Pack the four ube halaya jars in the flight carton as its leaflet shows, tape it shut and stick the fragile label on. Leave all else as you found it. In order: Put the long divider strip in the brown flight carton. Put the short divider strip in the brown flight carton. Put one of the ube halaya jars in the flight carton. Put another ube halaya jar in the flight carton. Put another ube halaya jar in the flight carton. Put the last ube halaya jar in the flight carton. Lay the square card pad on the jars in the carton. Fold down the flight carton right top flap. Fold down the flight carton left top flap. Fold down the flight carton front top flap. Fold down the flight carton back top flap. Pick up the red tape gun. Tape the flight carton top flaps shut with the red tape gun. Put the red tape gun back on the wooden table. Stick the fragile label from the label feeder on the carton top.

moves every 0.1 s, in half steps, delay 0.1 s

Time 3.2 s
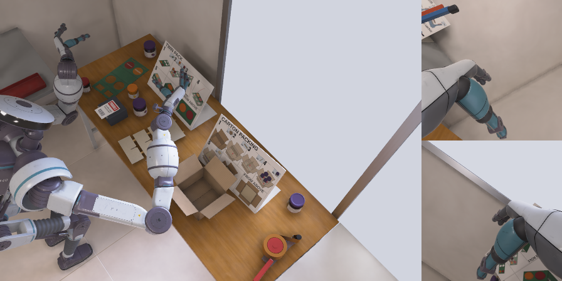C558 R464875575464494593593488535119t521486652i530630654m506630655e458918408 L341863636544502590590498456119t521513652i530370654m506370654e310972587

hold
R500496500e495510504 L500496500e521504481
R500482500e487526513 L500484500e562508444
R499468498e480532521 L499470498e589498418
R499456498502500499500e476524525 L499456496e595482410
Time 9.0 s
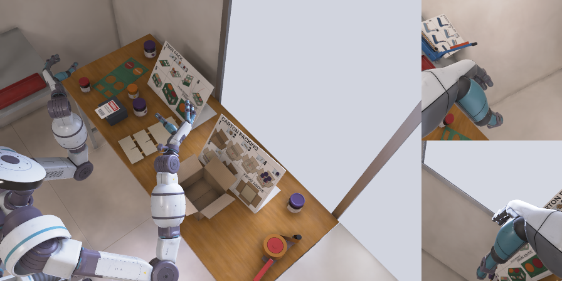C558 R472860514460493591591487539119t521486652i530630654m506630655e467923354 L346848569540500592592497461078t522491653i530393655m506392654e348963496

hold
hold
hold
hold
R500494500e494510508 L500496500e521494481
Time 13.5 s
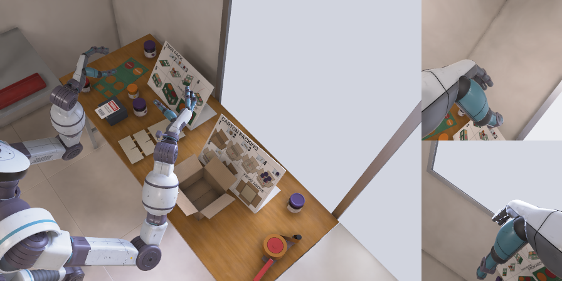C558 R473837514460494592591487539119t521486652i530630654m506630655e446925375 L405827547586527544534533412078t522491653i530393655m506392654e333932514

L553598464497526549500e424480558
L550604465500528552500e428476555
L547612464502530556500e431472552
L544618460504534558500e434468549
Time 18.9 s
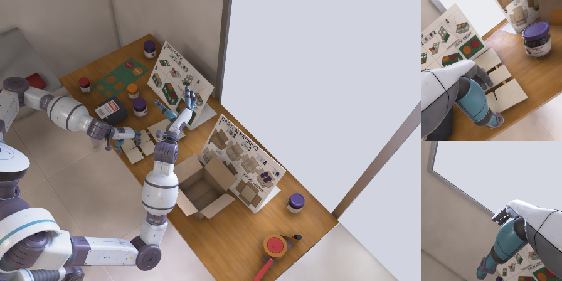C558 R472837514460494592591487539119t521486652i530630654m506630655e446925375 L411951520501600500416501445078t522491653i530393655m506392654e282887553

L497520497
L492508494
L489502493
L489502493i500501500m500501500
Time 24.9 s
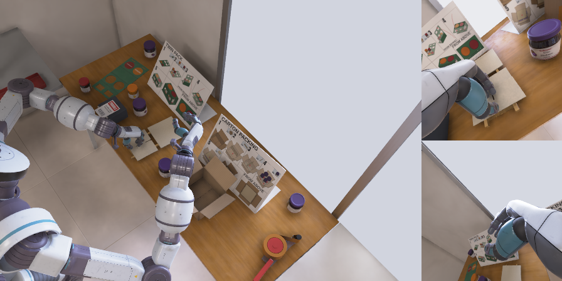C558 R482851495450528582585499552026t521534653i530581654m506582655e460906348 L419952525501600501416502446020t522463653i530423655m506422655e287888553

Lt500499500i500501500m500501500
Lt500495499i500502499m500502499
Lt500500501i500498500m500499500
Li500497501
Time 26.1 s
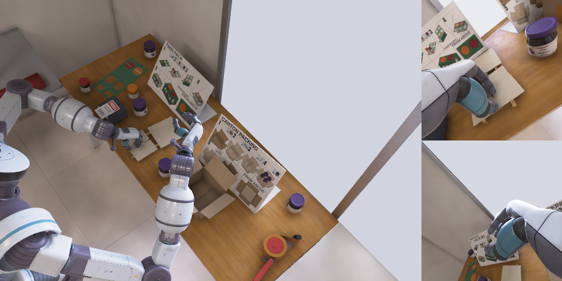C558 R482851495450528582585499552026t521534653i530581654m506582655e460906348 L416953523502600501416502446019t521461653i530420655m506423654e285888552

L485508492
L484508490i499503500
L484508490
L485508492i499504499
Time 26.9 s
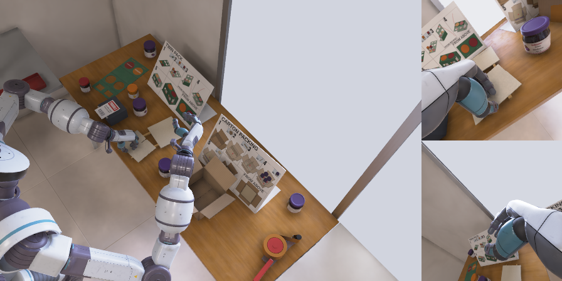C558 R482851495450528582585499552026t521534653i530581654m506582655e460906348 L412953520502600501416502446017t521461653i529424654m506423654e282889552

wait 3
Li501499500
L500498500t500502500i501496500m500498500
L501476502t500506500i501491500m500494500e504484505
L511450507t500509500i500488500m500491500e509472510
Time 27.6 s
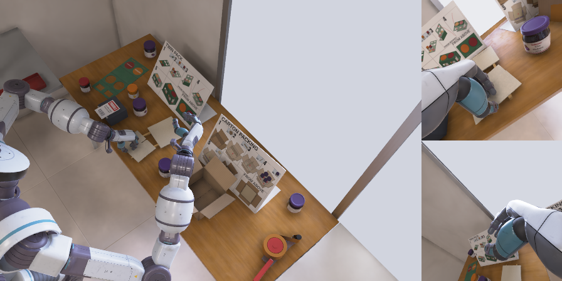C558 R482851495450528582585499552026t521534653i530581654m506582655e460906348 L412951520502600501416502446022t521463653i530421654m506421654e282888552

L526426517500498500500t500511500i500488500m500489500e523466512
L534426520500496500500t500511500i499489500m500489500e530472509
L522452516t500512500i499490500m500489500
Lt500512500i500490500m500489500
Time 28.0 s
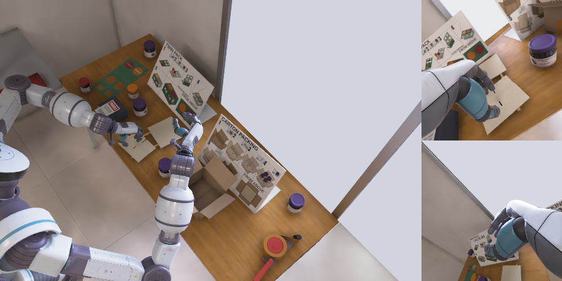C558 R482851495450528582585499552026t521534653i530581654m506582655e460906348 L417938524502600501417502444052t521478653i530405654m506406654e287882554

Lt500512500i500489500m500489500
Lt500511500i500489500m500489500
Lt500508500
hold
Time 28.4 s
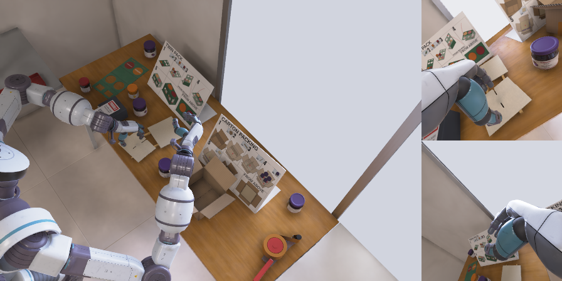C558 R482851495450528582585499552026t521534653i530581654m506582655e460906348 L417938524502600501417502444076t521490653i530393654m506394654e287882554

hold
Lt500502500i500497500m500499500
Lt500513500i500484497m500491499
Lt500530495i500470491m500478495
Lt500543484i500460483m500458484
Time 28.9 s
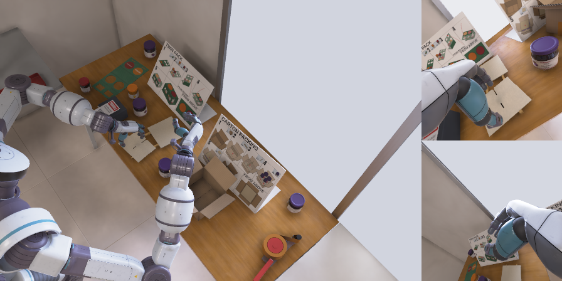C558 R482851495450528582585499552026t521534653i530581654m506582655e460906348 L417938524502600501417502444091t521498654i530384653m506389654e287882554

Lt501540478i500465482m500459481
Lt499525482i500479487
Lt500511489i500488491m500485490
Lt500504495
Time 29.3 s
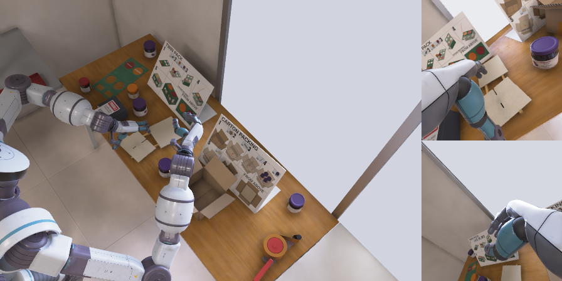C558 R482851495450528582585499552026t521534653i530581654m506582655e460906348 L417938524502600501417502444119t521542633i530345634m506345635e287882554

hold
L500502500500506500500t500501499
L499504498500520500500
L497506499500532500500
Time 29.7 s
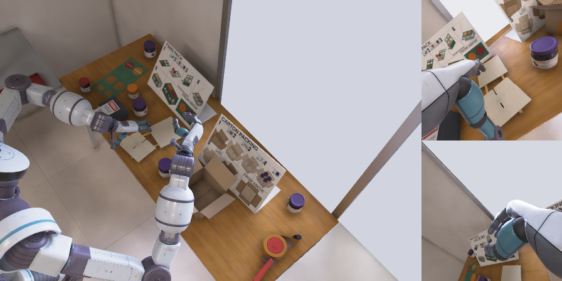C558 R482851495450528582585499552026t521534653i530581654m506582655e460906348 L417938523502600501415502447119t521545630i530341631m506340632e285881554

L497506499500538500500
L497506499497538499500
L497506499497536499500
L497508499497536499500e482482504
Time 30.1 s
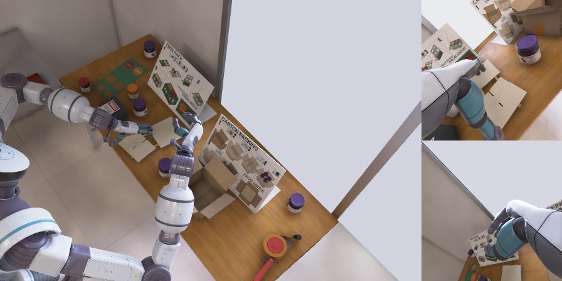C558 R482851495450528582585499552026t521534653i530581654m506582655e460906348 L417939523502600501404502471119t521545630i530341631m506340632e281879555

L497508497498538501500e487482504
L497508499498538501500e489486504
L497506499497538499500e494486502
L497508499497536499500
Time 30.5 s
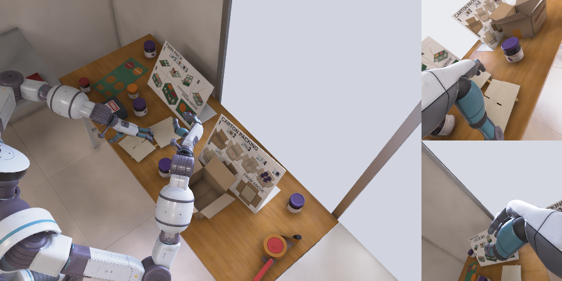C558 R482851495450528582585499552026t521534653i530581654m506582655e460906348 L416941522501600500400501498119t521545630i530341631m506340632e279876555

L497506499500536500500
L497508499498536501500
L499506498498538501500
L499506498498538501500
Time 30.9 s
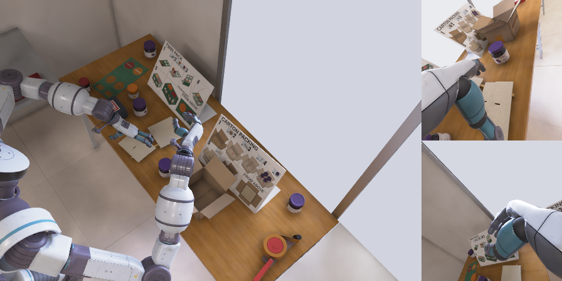C558 R482851495450528582585499552026t521534653i530581654m506582655e460906348 L416942522502600500403502525119t521545630i530341631m506340632e280875556

L497506497498536501500
L497506499497536499500e515500501
L497508499499536498500
L499508498500538500500
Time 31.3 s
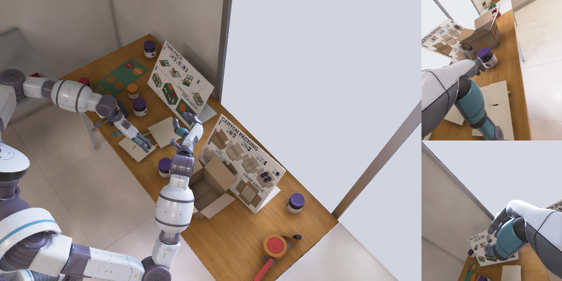C558 R482851495450528582585499552026t521534653i530581654m506582655e460906348 L415944521502600499415503553119t521545630i530341631m506340632e283875556

L499506496499538503500
L499506498499530503500
L500504500500516500500
L500500500500504500500
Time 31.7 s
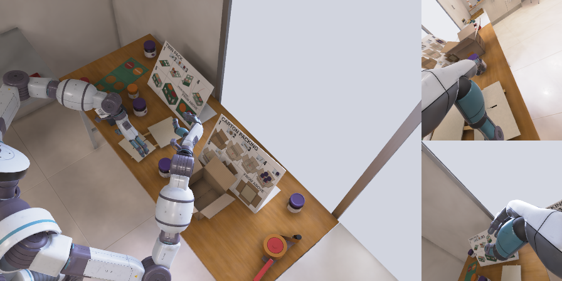C558 R482851495450528582585499552026t521534653i530581654m506582655e460906348 L415945521502600498428502569119t521545630i530341631m506340632e287877555

L498500501
hold
hold
L500526500
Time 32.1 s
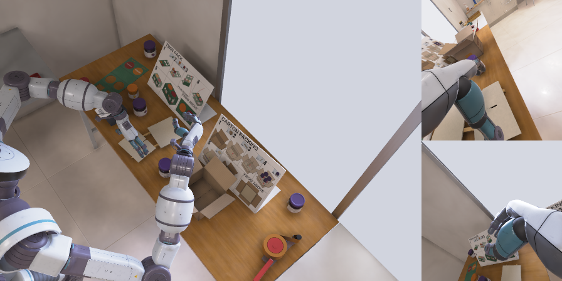C558 R482851495450528582585499552026t521534653i530581654m506582655e460906348 L415945521502600498428502569119t521545630i530341631m506340632e287877555

L498550501e505516496
L496560501e505518496
L499546503
L499540498
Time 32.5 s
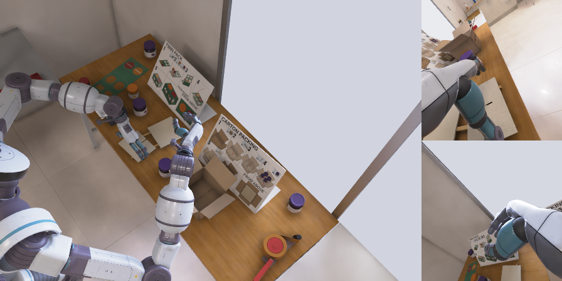C558 R482851495450528582585499552026t521534653i530581654m506582655e460907348 L415954521501600498428502569119t521545630i530340631m506340632e287881555

L500530500
L500518500
hold
hold
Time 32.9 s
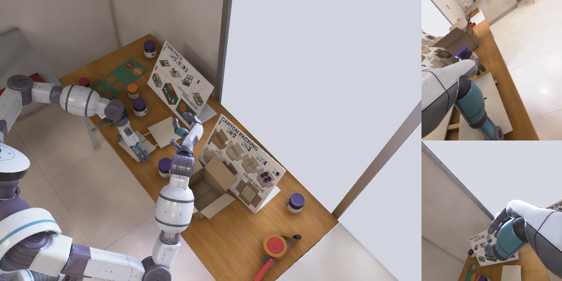C558 R482851495450528582585499552026t521534653i530581654m506582655e460907348 L415960521502600498428502569119t521545630i530340631m506340632e288883554

hold
Lt500496503i500504504m500504504
Lt500493507i500507507m500507507
Lt500490509i500510509m500510509
Lt500489509i500511509m500511509
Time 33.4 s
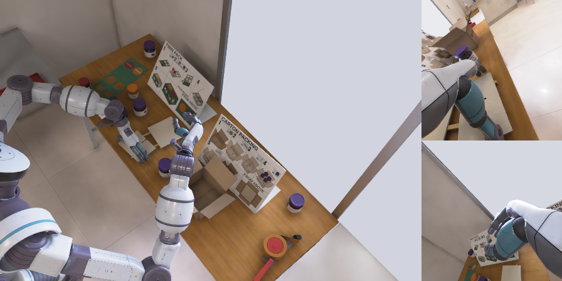C558 R482851495450528582585499552026t521534653i530581654m506582655e460907348 L415960521502600498428502569119t521539636i530347637m506346638e288883554

Lt500489508i500511509m500511509
Lt501494505i500501500m500500499
Lt500498500i500501500m500499498
Lt500496500i500502499m500500497
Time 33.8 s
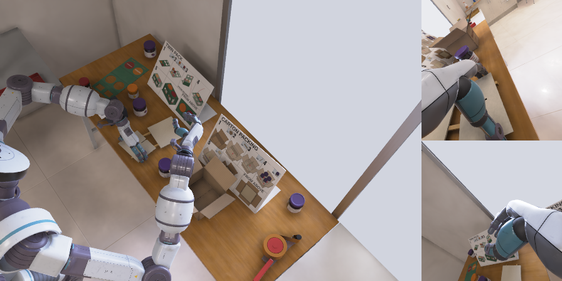C558 R482851495450528582585499552026t521534653i530581654m506582655e460907348 L414959521502600499428502569119t521535640i530350640m506349641e288883554

Lt500495501i500505502m500502500
Lt500495502m500503501
Lt500497503i500504502
Lt500497503
Li500503502
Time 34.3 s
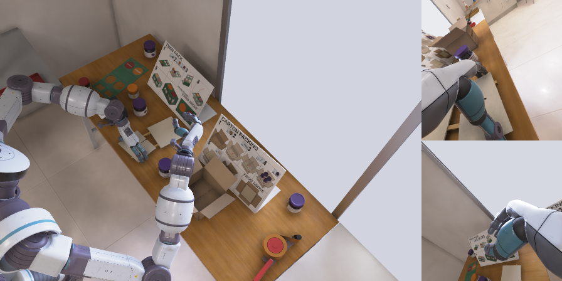C558 R482851495450528582585499552026t521534653i530581654m506582655e460907348 L415960521501600499428502569119t521535639i530351640m506350641e288883554

R501512497493496498500 L500486500t500496503
R502532493481488494500 L500458500
R503546489473482490500 L504436501t499495503i500504502m500502501
R503552484469480489500 L508430498t500496502i500504502m500502501e502468508
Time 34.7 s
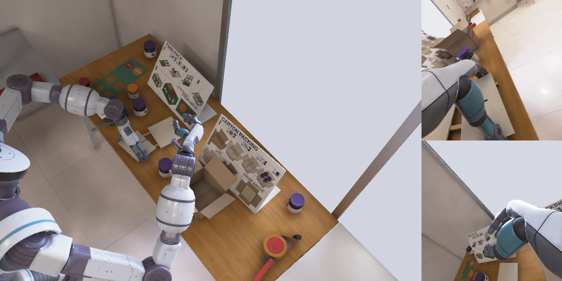C558 R482855494447536577582501557026t521534653i530581654m506582655e462903347 L415954521502600499428502569119t521532641i530353642m506352641e287880555

R503554484469480489500 L515434489508502498500t500496502i500504502m500502501e509466508
R504552486469480489500 L528438482520506491500t500503499i500500501m500500502e517466507
R504554488467480488500 L536444474530508488500t500501500i500501502m500503504e527470506
R504552488467480488500 L543446469533510485500t500498501i500501502e535470505
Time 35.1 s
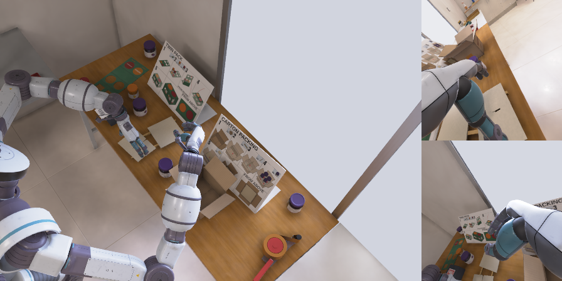C558 R482867490440555558574509567026t521534653i530581654m506582655e465896348 L419941519506600508430499571119t521529643i530356643m506353643e290873556

R501538491476484491500 L532462477524508490500t500496502i500503503m500505504
L515482489511504494500t500496502i500504503m500505503
L502498499t500496502i500504503m500504503
Lt500497502m500503502
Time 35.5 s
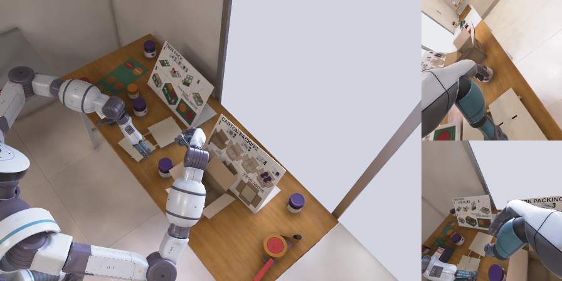C558 R483874488439565545568514572026t521534653i530581654m506582655e466893350 L424934515513597521433493573119t521526645i530359647m506359648e294871557

L500500500i500501500m500499500
Lt501500500i500502501m500501500
Lt501500500i500502501
Lt500497503i500506504m500504502
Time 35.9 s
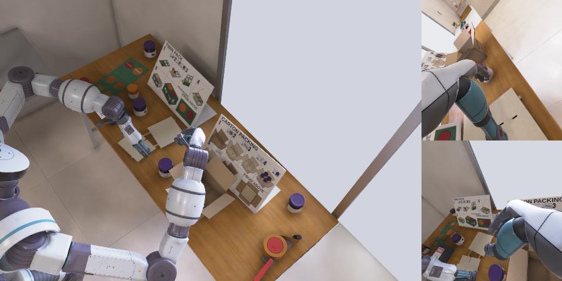C558 R482874488439565545568514572026t521534653i530581654m506582655e466893350 L424934515513597521433493573119t522524646i530362648m506360649e294871557

R500500500 Lt500492505i500505504m500506504
Lt500491505i501502502m500508505
Lt500492503i500505502m500507504
Lm500504502
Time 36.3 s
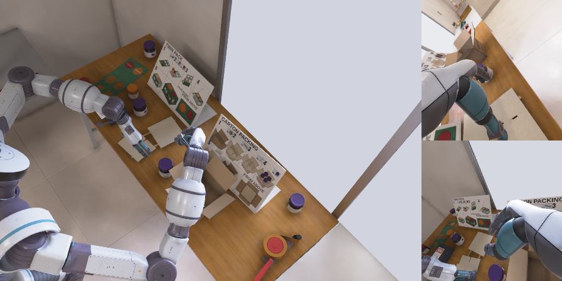C558 R482874488439565545568514572026t521534653i530581654m506582655e466893350 L424934515513597521433493573119t522516651i530367652m506368654e294871557

hold
hold
Lt500499501i500501501
hold
Lt500500501
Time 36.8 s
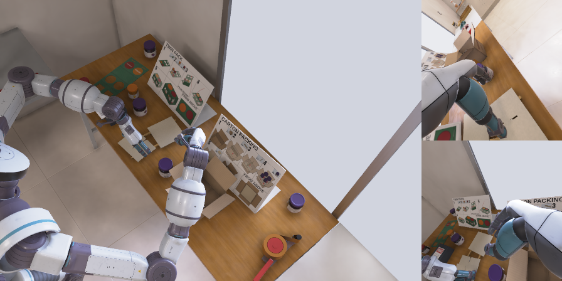C558 R482874488439565545568514572026t521534653i530581654m506582655e466893350 L424934515513597521433493573119t521513652i530370653m506369654e294871557

Lt500501500
L499500503500496500500t500494501i500505501m500503500
L500504506497482499500t500490501i500508501m500506500
L501506510496468499500t500489501i500511501m500509500
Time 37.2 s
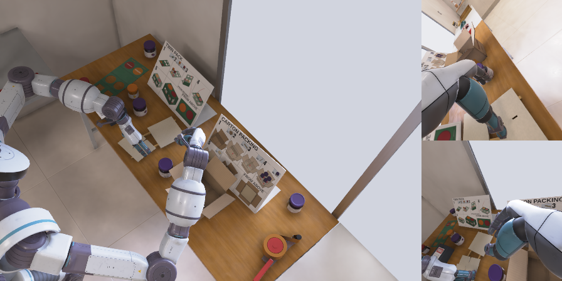C558 R482874488439565545568514572026t521534653i530581654m506582655e466893350 L424934516512597521431493572117t522510653i530374654m506371654e293871557

L501508515494464500500t500490500i500510500m500511500
L501508515493462498500t500490500i500510500m500511500
L501510515495462497500t500490500i500510500m500511500
L501508515495462497500t500489500i500511500m500511500
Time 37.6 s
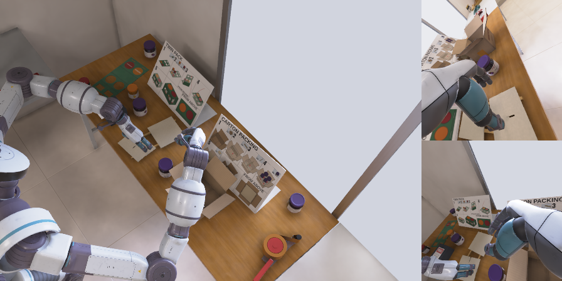C558 R482874488439565545568514572026t521534653i530581654m506582655e466893350 L424936519507598519414496551091t522497653i529387655m506384654e291873556

L501506515495464497500t500489500i500511500m500511500e491504499
L501508515495464497500t500489500i500510500m500512500e496502499
L502508514495464497500t500490500i500510500m500512500e495510497
L501510515496462499500t500491500i500511500m500511500e497516497
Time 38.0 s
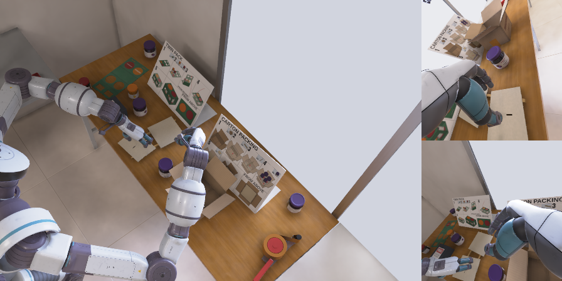C558 R482874488439565545568514572026t521534653i530581654m506582655e466893350 L425937522504599516404499526064t522484653i529400655m506398654e289874556

L501508515496462499500t500491500i500511500m500511500
L501510515496464499500t500491500i500511500m500511500
L501508515495464497500t500491500i500511500m500511500
L501508515495462497500t500491500i500512500m500511500
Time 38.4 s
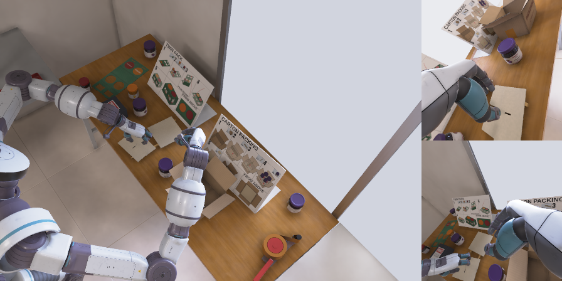C558 R482874488439565545568514572026t521534653i530581654m506582655e466893350 L425939525500599512400500500040t522473653i529414655m506412654e289878555

L501510515496462499500t500490500i500507500m500511500
L501508515497464499500t500490500i500506500m500505500
L501508515497464499500t500496500m500505500e510512497
L501510515496462499500t500496500e512508498
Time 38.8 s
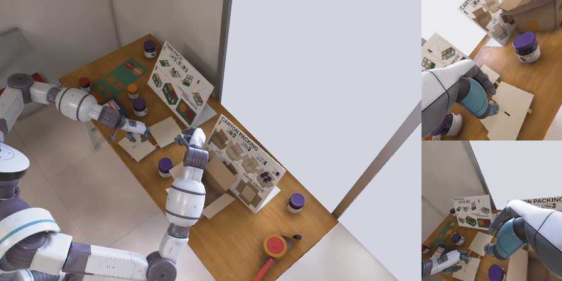C558 R482874488439565545568514572026t521534653i530581654m506582655e466893350 L425941528499600508404501473019t522462653i529423655m506423654e290882554

L501508516495462497500t500498499i500503499m500502500e513512496
L501508515495464497500t499500500i501501500
L498508513496464499500t500499500i501500500
L501508515496464499500t500499500i500499500
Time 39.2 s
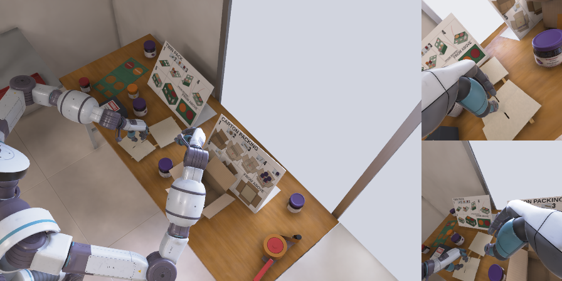C558 R482874488439565545568514572026t521534653i530581654m506582655e466893350 L425943531499600503415500448015t522460653i530426655m506425654e293884553

L501510515496462499500t500498500
L501508515496466499500
L500504506498480501500
hold
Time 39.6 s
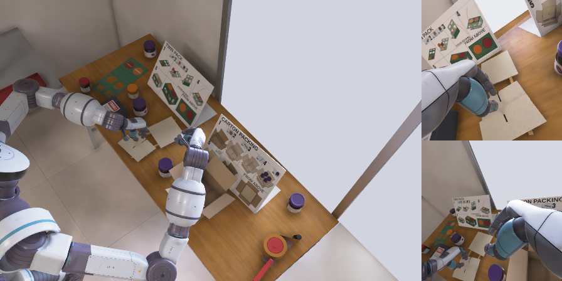C558 R482874488439565545568514572026t521534653i530581654m506582655e466893350 L425944533499600498430498428013t522459653i530425655m506425654e296888552

hold
hold
L500518500502502499500
L502534499e499508498
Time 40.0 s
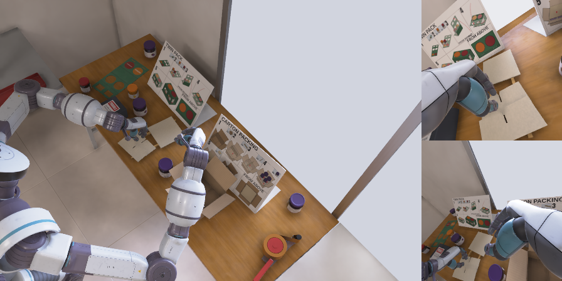C558 R482874488439565545568514572026t521534653i530581654m506582655e466893350 L425944533499600499431499428013t522459653i530425655m506425654e296888552

L501538497502500499500
R500500500 L502526499501500497500
L499522498
L498518501
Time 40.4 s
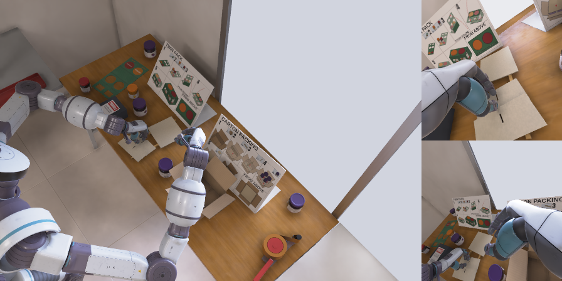C558 R482874488439565545568514572026t521534653i530581654m506582655e466893350 L425952533500600500431500428013t522459653i530425655m506425654e296890551

hold
L500508500
hold
Lt500501500
Lt500503500i500498500m500498500
